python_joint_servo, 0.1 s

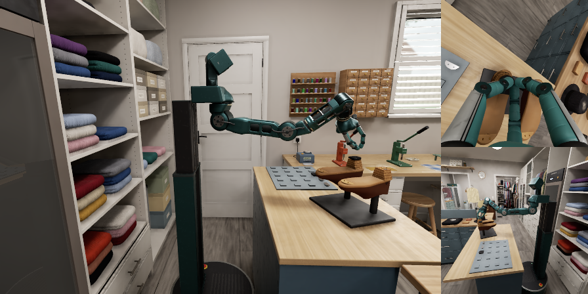R joints 16 76 52 42 -110 78, 734 -107 1197, 50 -9 -86, 9 -98 15, 3, tips 0 -11 153, 8 5 153, -7 4 152. Torso joints 685. Base. Camera 161 -1211 1433, -7 98 -21, 100 7 -2
arm.servo_j([0.279, 1.334, 0.903, 0.742, -1.927, 1.355])
arm.gripper.move(0.003)
arm.move_thumb(0.000, -0.011, 0.153)
arm.move_index(0.008, 0.005, 0.153)
arm.move_middle(-0.007, 0.004, 0.152)
torso.move(0.685)
base.move(0.000, 0.000, 0.000)

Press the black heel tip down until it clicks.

arm.servo_j([0.279, 1.316, 0.912, 0.739, -1.921, 1.349])
arm.gripper.move(0.000)
arm.move_thumb(0.000, -0.009, 0.153)
arm.move_index(0.008, 0.004, 0.153)
